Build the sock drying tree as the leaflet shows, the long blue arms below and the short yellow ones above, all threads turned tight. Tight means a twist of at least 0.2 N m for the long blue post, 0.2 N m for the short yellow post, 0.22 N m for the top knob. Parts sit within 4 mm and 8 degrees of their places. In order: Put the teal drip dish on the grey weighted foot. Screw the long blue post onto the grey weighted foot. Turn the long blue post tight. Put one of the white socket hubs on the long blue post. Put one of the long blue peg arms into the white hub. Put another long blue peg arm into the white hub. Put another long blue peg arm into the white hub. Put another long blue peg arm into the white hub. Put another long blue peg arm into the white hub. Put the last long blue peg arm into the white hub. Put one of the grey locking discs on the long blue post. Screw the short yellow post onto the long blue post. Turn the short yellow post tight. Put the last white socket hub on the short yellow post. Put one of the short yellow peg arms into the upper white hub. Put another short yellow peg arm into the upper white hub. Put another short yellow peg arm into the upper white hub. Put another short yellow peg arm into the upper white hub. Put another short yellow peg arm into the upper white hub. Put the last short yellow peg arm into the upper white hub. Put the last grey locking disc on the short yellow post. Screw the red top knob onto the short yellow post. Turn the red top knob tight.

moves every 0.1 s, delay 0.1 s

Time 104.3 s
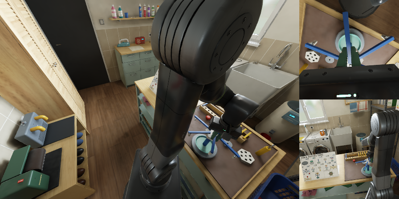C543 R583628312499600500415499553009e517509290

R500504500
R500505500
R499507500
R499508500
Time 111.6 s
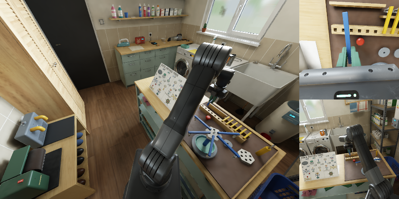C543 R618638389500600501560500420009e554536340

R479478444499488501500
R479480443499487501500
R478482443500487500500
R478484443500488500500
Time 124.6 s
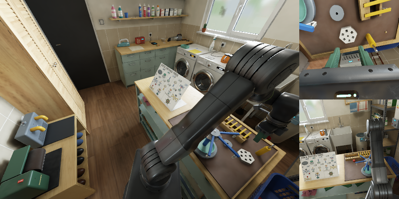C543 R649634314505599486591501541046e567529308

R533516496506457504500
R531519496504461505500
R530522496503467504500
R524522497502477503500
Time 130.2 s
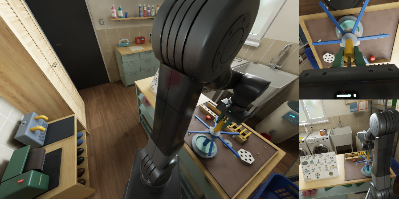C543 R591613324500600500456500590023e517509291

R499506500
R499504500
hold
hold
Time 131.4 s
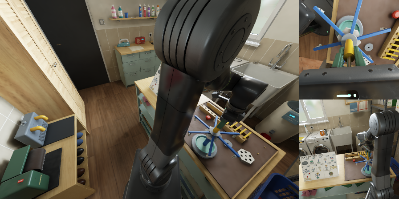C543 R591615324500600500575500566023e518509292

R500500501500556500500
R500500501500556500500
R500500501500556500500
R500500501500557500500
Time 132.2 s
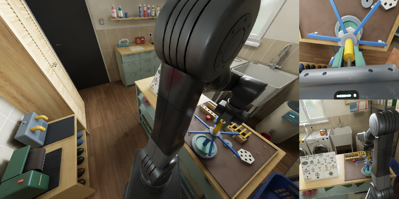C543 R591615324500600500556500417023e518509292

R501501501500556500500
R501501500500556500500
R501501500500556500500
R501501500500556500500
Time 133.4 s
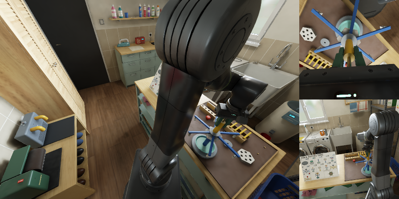C543 R591615324500600500407500537023e519509292

R500501500500533500509
hold
hold
R499500500500500500500
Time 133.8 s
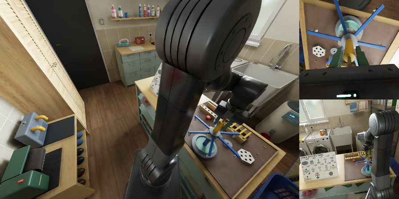C543 R591616324500600500429500570032e519509292

hold
hold
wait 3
R500500500500475499500
R500500500500450499500
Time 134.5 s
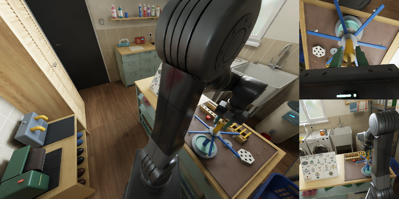C543 R591616324500600500426500567032e519509292

R499499500500441500500
R499499500500441500500
R499500500500441500500
R499500500500440500500
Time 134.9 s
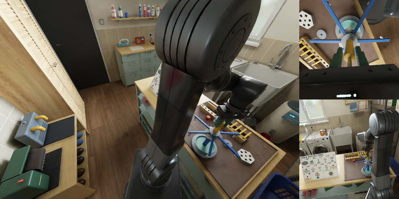C543 R591615324500600500401500486032e518509292

R499500500500440500500
R499500500500441500500
R499500500500441500500
R499499500500441500500
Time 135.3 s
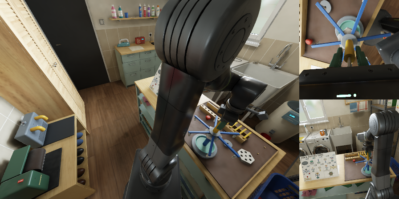C543 R591616324500600500450500414032e518509292

R499499500500440500500
R499500500500440500500
R499500500500441500500
R499500500500441500500
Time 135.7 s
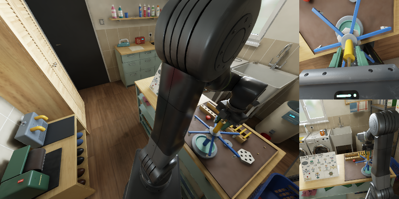C543 R591616324500600501537501407032e518509292

R499499500500440500500
R499499500500440500500
R499500500500441499500
R499500500500441499500
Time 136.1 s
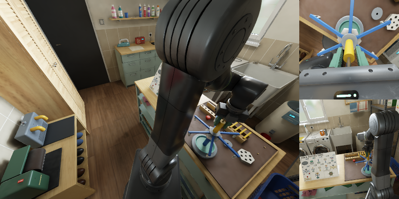C543 R591615324500600500596501471032e519509292

R499500500500441500500
R500499500500441500500
R500499500500440500500
R499500500500444499485
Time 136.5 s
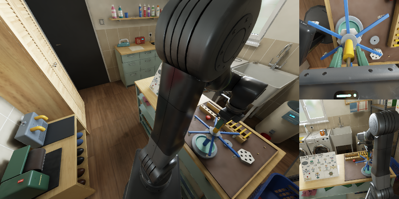C543 R591615324500600500582500557032e519509292

R499500500500466499500
R499499500500488500500
hold
R499500501500504500500
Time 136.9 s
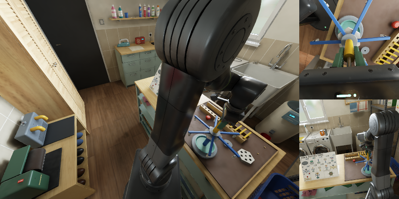C543 R591616324500600500552500586024e518509292

R499500501500525500500
R499500501500548500490
R499500501500558500500
R499500501500560500500
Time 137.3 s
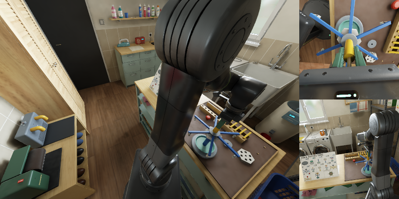C543 R591616324500600500585500552023e518509292

R499500501500560500500
R500500501500560500500
R500500501500560500500
R499500501500560500500
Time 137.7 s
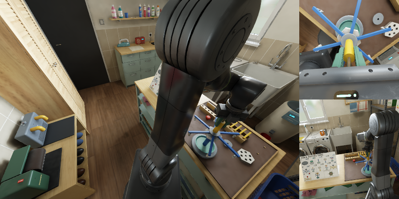C543 R591616324500600500594500466023e519509292

R499500501500560500500
R500500501500560500500
R500500501500560500500
R500500501500560500500
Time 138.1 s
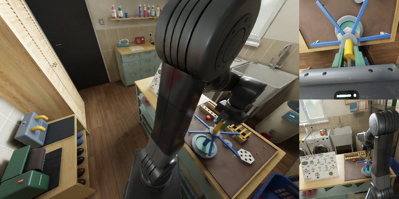C543 R591616324500600500532500405023e519509292

R500500501500560500500
R500500501500560500500
R500500501500560500500
R500500501500560500500
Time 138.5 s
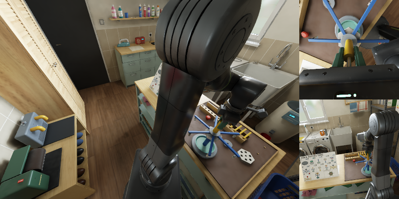C543 R591616324500600500446500416023e519509292

R500500501500560500500
R500500500500560500500
R499500500500560500500
R499500501500560500500
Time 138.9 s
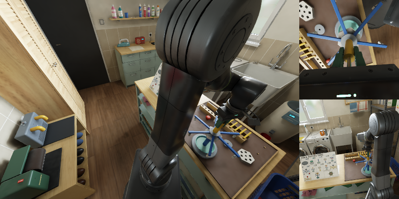C543 R591616324500600500400500491023e519509292

R499500501500560500500
R500500500500556500510
R500500500500534500509
R499500501500512500500
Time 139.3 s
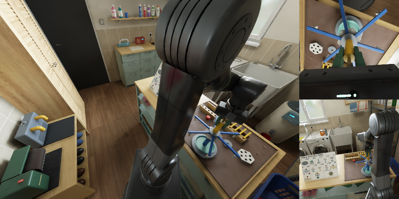C543 R591616324500600500428500569023e519509292

hold
hold
hold
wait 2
R500499499500475500500
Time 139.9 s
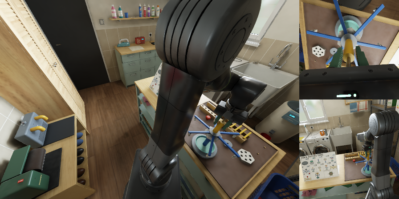C543 R591616324500600500429500570032e519509292

R500499499500450500500
R499500500500441500500
R499500501500441500500
R499500500500441500500
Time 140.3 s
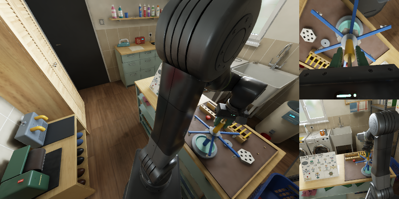C543 R591616324500600500402500519032e519509292

R499499500500440500500
R499499500501440500500
R499500500501441500500
R499500500500441500500
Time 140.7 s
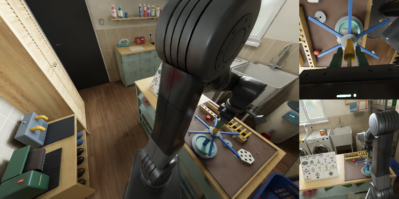C543 R591616324500600500424500434032e519509292

R499500500500440500500
R499500500500440500500
R499499500500441500500
R499499500500441500500
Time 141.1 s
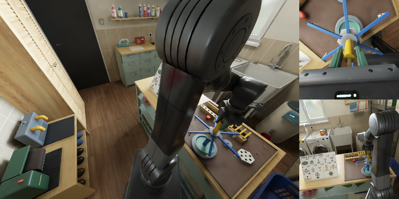C543 R591616324500600500504500400032e519509292

R500500500500441499500
R500500500500441499500
R499499500500440500500
R499499500500440500500
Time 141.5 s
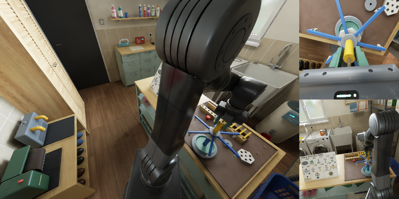C543 R591616324500600500581500441032e519509292

R499500500500441500500
R499500500500441500500
R499500500500440500500
R499500500500440499500
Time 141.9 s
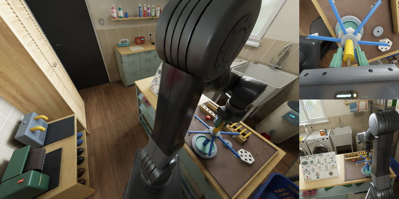C543 R591616324500600500596500526032e519509292

R499500500500445499485
R499499500500466500500
R499499500500488500500
hold
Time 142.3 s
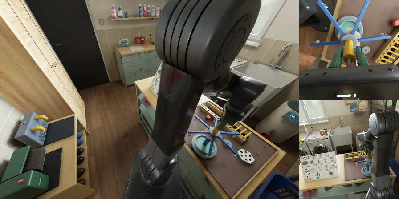C543 R591616324500600500553500585032e519509292

R500500500
hold
R500500500500504500500
R500500500500525500490
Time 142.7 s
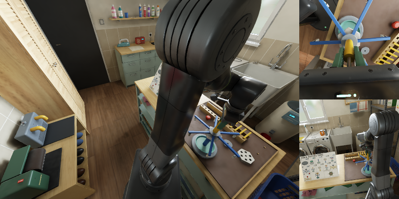C543 R591616324500600500552500586024e519509292

R500500500500548500500
R500500500500558500500
R500500500500559500500
R499500500500559500500
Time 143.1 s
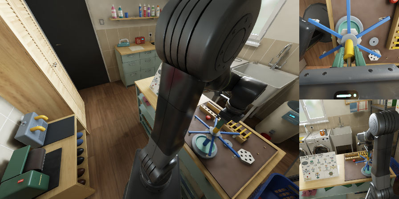C543 R591616324500600500591500542023e519509292

R499500500500559500500
R499500500500559500500
R499500500500560500500
R499500500500560500500
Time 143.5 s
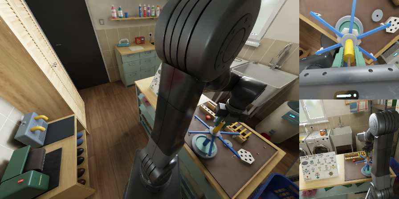C543 R591616324500600500590500456023e518509292

R499500500500559500500
R499500500500559500500
R499500500500560500500
R499500501500560500500
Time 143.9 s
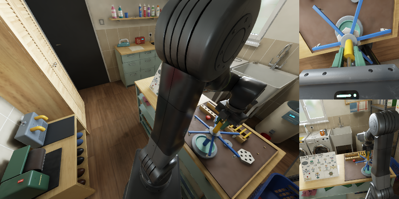C543 R591616324500600500521500402023e518509292

R499500501500559500500
R499500501500559500500
R499500501500560500500
R499500501500560500500
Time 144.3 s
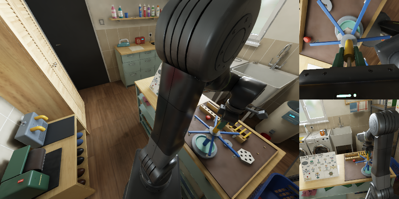C543 R591616324500600500437500423023e519509292

R499500501500559500500
R499500501500559500500
R500500501500560500500
R500500501500560500500
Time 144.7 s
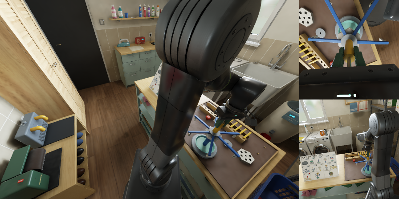C543 R591616324500600500400500502023e519509292

R500500501500555500510
R500500501500534500509
R500500501500512500500
hold
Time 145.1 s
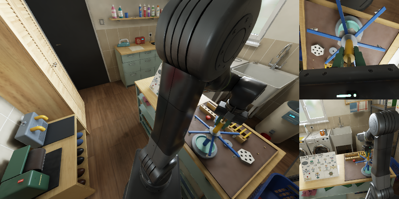C543 R591616324500600500428500569023e519509292

hold
hold
hold
hold
R499500500500475500500
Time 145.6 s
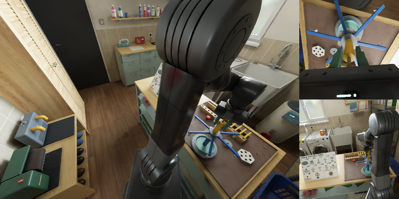C543 R591616324500600500429500570032e519509292

R499500500500450500500
R499499500500441500500
R499499500500441500500
R499500500501441500500
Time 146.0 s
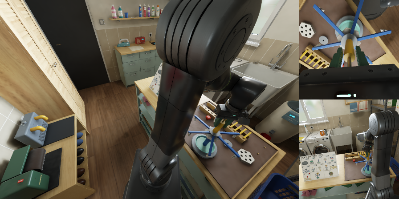C543 R591616324500600500400500507032e519509292

R499500500501441500500
R499499500500440500500
R499499500500440500500
R499500500500441500500
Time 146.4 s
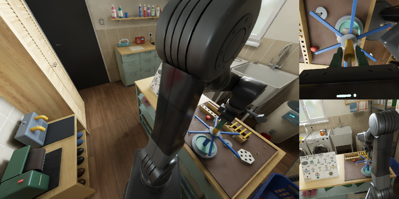C543 R591616324500600500433500426032e519509292

R499500500500441500500
R499500500500440500500
R500500500500440500500
R500500500500441500500
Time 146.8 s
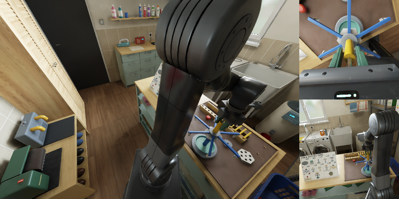C543 R591616324500600500516500401032e519509292

R499499500500441500500
R499499500500441500500
R499500500500441499500
R499500500500440500500
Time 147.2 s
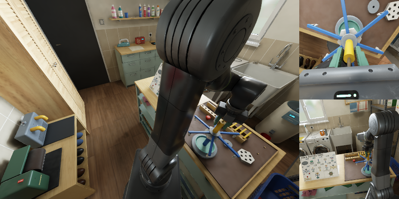C543 R591616324500600500587500451032e519509292

R499499500500440500500
R499500500500441500500
R499500500500441500500
R499500500500440500500
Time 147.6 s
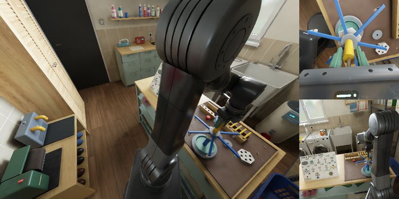C543 R591616324500600500593500537032e519509292

R499499500500445500485
R499499500500466500500
R500500500501488500500
hold
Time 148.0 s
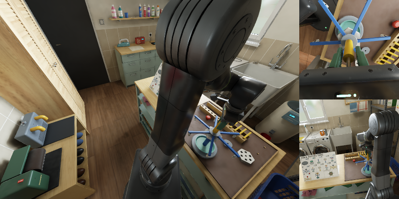C543 R591616324500600500552500586029e519509292

hold
hold
R500500500500504500500
R500500500500525500490
R500500500500548500500
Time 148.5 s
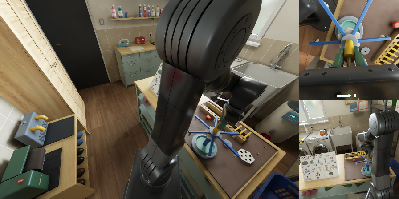C543 R591616324500600500553500585024e519509292

R500500500500558500500
R500500500499559500500
R500500500499559500500
R499500500500559500500
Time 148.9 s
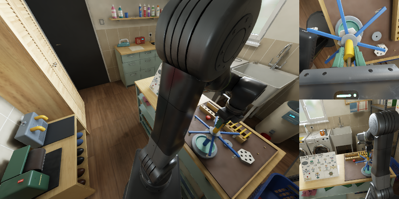C543 R591616324500600500598500521023e519509292

R499500500500559500500
R499500500500560500500
R499500500500560501500
R499500500500559501500
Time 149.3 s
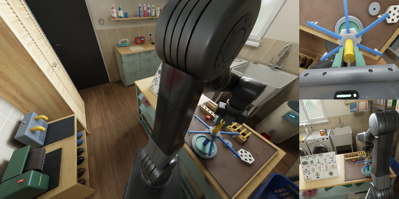C543 R591616324500600500577500437023e518509292

R499500500500559501500
R499500500500560501500
R499500501500560500500
R499500501500560500500
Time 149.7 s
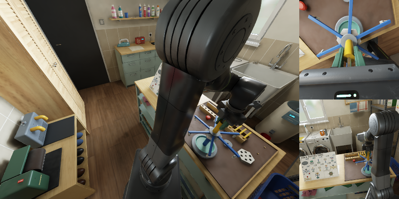C543 R591616324500600500499500400023e519509292

R499500501500559500500
R499500501501559500500
R499500501501560500500
R499500501501560500500
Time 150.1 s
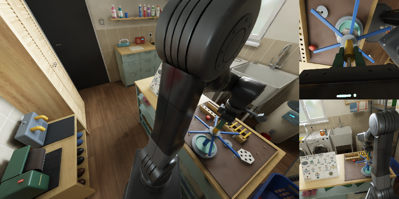C543 R591616324500600500421500439023e519509292

R499500501501559500500
R499500501501559500500
R500500501501560500500
R500500501500556500510
